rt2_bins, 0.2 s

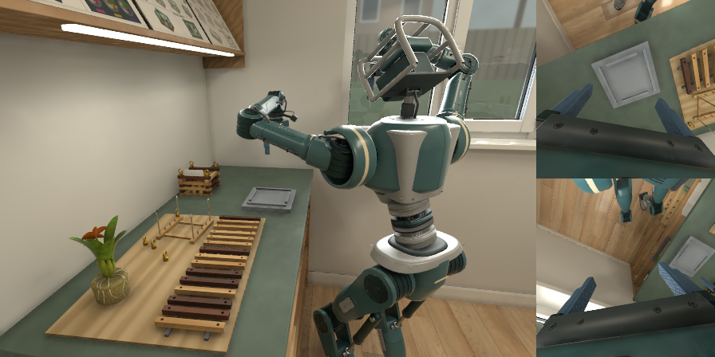R 302 -183 458, 0 0 -100, 0 100 0, 110. L 501 181 243, -7 1 -100, -31 95 3, 110. Base. Camera -574 776 550, 84 -43 -34, -46 -89 -2

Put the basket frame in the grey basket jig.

0 128 128 128 128 128 128 0 127 140 111 129 122 154 0 128 128 128
